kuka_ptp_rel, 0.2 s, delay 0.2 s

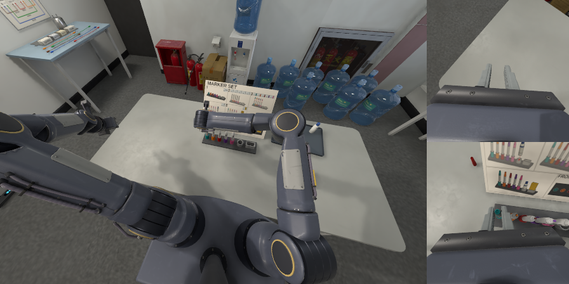R joints -18 76 45 76 79 -63 82, 550 187 139, 56 12 -82, 21 -98 0, 14. L joints 85 16 33 103 -8 13 156, 370 626 206, 52 33 -79, 54 -84 0, 26. Torso joints 498. Base. Head 14 56. Camera 41 20 760, 54 13 -83, 24 -97 0

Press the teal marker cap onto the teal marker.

R: PTP_REL {A1 -0.03, A2 0.32, A3 -0.27, A4 0.13, A5 -0.36, A6 0.23, A7 0.49}
R: GRIP(0.0)
